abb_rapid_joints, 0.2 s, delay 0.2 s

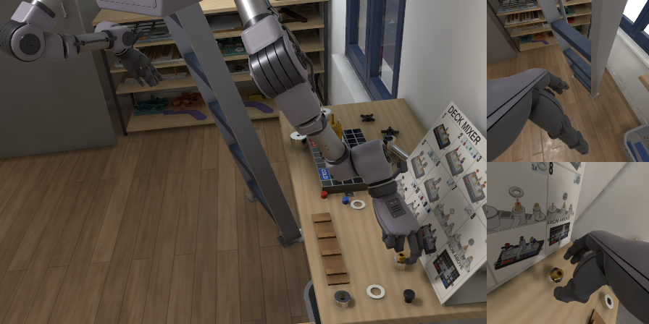R joints -48 42 72 10 -49 137, -18 -690 61, 0 1 -100, -48 -88 0, 56, tips 15 11 124, 24 82 125, 5 82 125, -11 40 66, -27 37 59. L joints -61 5 139 3 -49 58, 158 250 219, 9 -53 -84, -70 -63 33, 96, tips 15 12 123, 26 -105 124, 5 -106 125, -16 -106 122, -40 -102 103. Torso joints 734. Base. Camera -828 -941 867, 63 54 -56, 60 -80 -10
T_ROB_R: MoveAbsJ [-47.6,42.4,71.8,9.5,-48.6,136.6], vmax, fine, tool0;
T_ROB_R: g_MoveTo 55.7;
T_ROB_R: Set_thumb [14.7,11.4,124.3];
T_ROB_R: Set_index [23.7,81.8,125.5];
T_ROB_R: Set_middle [5.0,82.2,125.2];
T_ROB_R: Set_ring [-11.3,40.1,65.6];
T_ROB_R: Set_little [-27.0,37.5,59.3];
T_ROB_L: MoveAbsJ [-60.6,4.8,139.4,3.4,-49.0,58.3], vmax, fine, tool0;
T_ROB_L: g_MoveTo 96.0;
T_ROB_L: Set_thumb [15.0,12.0,123.1];
T_ROB_L: Set_index [25.9,-105.4,124.4];
T_ROB_L: Set_middle [5.0,-106.2,125.3];
T_ROB_L: Set_ring [-16.1,-106.3,121.7];
T_ROB_L: Set_little [-39.7,-102.0,103.2];
Set_torso [733.8];
Set_base [0.0,0.0,0.0];

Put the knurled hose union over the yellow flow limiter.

T_ROB_R: MoveAbsJ [-46.2,42.0,69.8,8.7,-47.6,135.9], vmax, fine, tool0;
T_ROB_R: g_MoveTo 56.1;
T_ROB_R: Set_thumb [14.8,11.2,124.5];
T_ROB_R: Set_index [23.9,81.9,125.5];
T_ROB_R: Set_middle [5.0,83.1,125.6];
T_ROB_R: Set_ring [-11.6,40.8,65.0];
T_ROB_R: Set_little [-27.1,37.5,59.3];
Set_base [0.1,-0.2,0.0];
